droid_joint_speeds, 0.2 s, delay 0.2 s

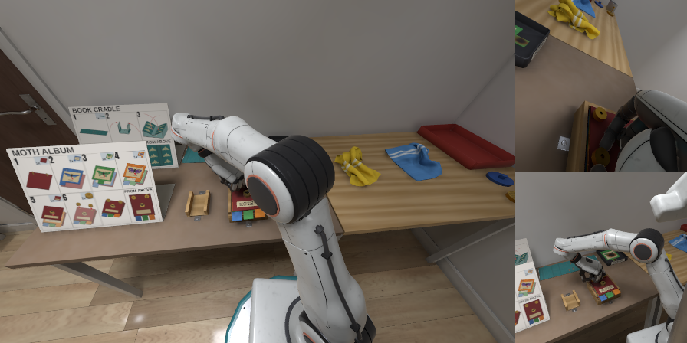R joints -44 25 85 -65 126 103, 477 273 56, 1 0 -100, -20 -98 0, 10, tips 23 44 155, 25 88 156, 9 63 90, -14 58 80, -31 59 72. Torso joints 304. Base. Camera 23 163 594, 71 4 -70, 6 -100 0

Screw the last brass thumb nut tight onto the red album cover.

[-0.09, -0.71, 0.92, 0.07, -1.55, -0.65, 0.90, 0.000, 0.000, 0.000, -0.002, 0.005, -0.001, 0.000, 0.000, 0.000, 0.000, 0.000, 0.000, 0.000, 0.000, 0.000, 0.000, 0.000, 0.000, 0.00]
